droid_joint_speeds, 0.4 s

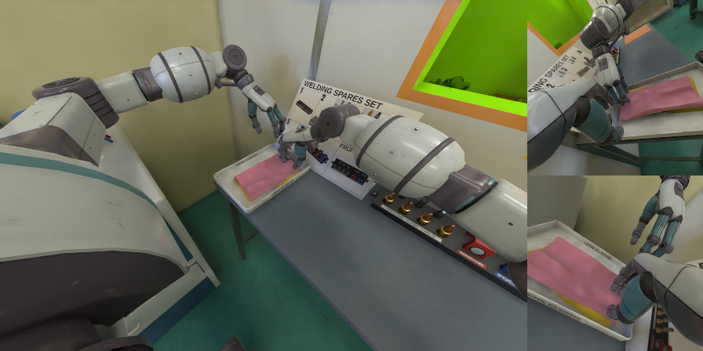R joints 112 0 -86 82 84 -53 -10, 646 380 42, 1 6 -100, 2 100 6, 32, tips 21 32 153, 30 84 155, 6 84 154. L joints 80 83 -42 93 122 -75 -65, 636 525 121, 3 -7 -100, -35 94 -8, 58, tips 24 -39 153, 30 -117 155, 6 -118 155. Torso joints 335. Base. Head 48 45. Camera 218 61 487, 47 53 -71, 74 -67 0

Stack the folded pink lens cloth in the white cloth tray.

[-0.03, -0.01, -0.01, -0.03, -0.01, 0.00, -0.02, 0.73, 0.000, 0.000, 0.000, 0.000, 0.000, 0.000, 0.000, 0.000, 0.000, -0.01, 0.02, 0.00, 0.02, -0.01, 0.03, 0.04, 0.51, 0.000, 0.000, 0.000, 0.000, 0.000, 0.000, 0.000, 0.000, 0.000, 0.000, 0.000, 0.000, 0.000, 0.00, 0.00]
